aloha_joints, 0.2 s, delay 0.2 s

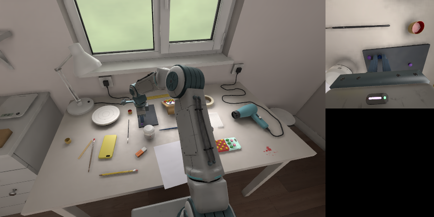R joints 4 49 28 85 -27 53 122, 631 138 771, 0 0 -100, 100 0 0, 13. Torso joints 403. Base. Head -11 42. Camera 5 134 1420, 72 -14 -67, -20 -98 0
[0.075, 0.850, 0.492, 1.485, -0.463, 0.924, 2.133, 0.12, 0.403, 0.000, 0.000, 0.000, -0.197, 0.740]

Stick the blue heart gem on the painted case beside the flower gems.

[0.075, 0.850, 0.492, 1.485, -0.463, 0.924, 2.133, 0.06, 0.403, 0.000, 0.000, 0.000, -0.197, 0.740]
